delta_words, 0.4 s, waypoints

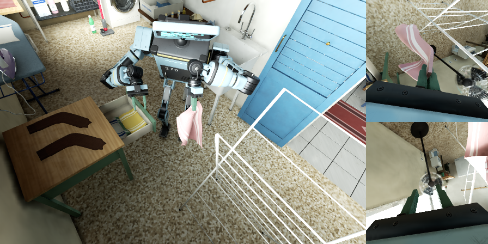R -158 771 639, 22 43 -87, 97 0 25, 44. L 127 711 609, 9 88 -47, 31 -47 -83, 4. Base. Camera 1806, 8 81 59, 100 -10 0

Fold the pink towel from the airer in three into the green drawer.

R right 0 L left 37 up 7 near 5 tipaway 3 ccw 14 tipleft 1 close 1
